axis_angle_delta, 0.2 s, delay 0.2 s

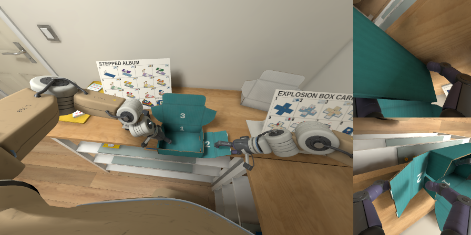R 374 -139 50, 18 55 -82, -9 84 54, 48, tips 0 -33 130, 0 32 131. L 413 151 7, 42 -19 -89, 49 87 5, 52, tips 0 35 133, 0 -34 132. Base. Head 12 50. Camera 94 15 574, 63 13 -77, 21 -98 0

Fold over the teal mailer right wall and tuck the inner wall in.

right position: 3.7 6.3 7.0; rotation: 0.56 -0.67 -0.49 7.2; gripper: 4.7; thumb: 0.0 0.1 0.0; index: 0.0 0.1 0.0
left position: -0.2 0.1 -1.1; rotation: 0.96 -0.28 -0.02 1.4; gripper: 7.0; thumb: 0.0 0.1 0.0; index: 0.0 -1.8 0.7
base: 0.0 0.0 0.0
